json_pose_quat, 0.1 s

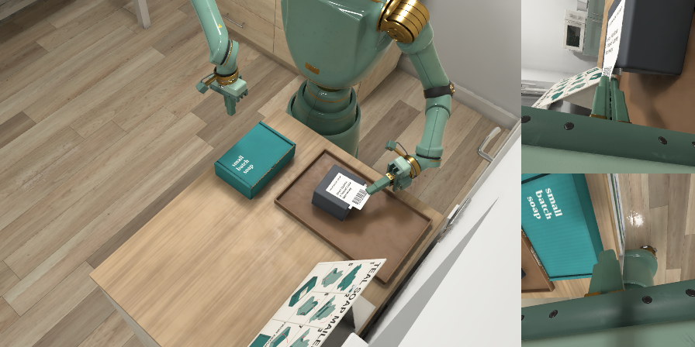R 527 -43 956, 6 14 -99, 1 -99 -14, 0. L 451 425 887, 92 -34 -18, -16 7 -98, 0. Base. Camera 1219 616 2061, -43 -34 -84, -64 77 2
{"right": {"position": [0.527, -0.043, 0.956], "rotation": [0.072, -0.997, -0.001, -0.032], "gripper": 0.000}, "left": {"position": [0.451, 0.425, 0.887], "rotation": [0.368, -0.434, 0.633, -0.525], "gripper": 0.000}, "base": [0.000, 0.000, 0.000]}

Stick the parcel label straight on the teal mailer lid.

{"right": {"position": [0.527, -0.043, 0.955]}, "left": {"position": [0.451, 0.425, 0.890], "rotation": [0.368, -0.434, 0.634, -0.523]}}
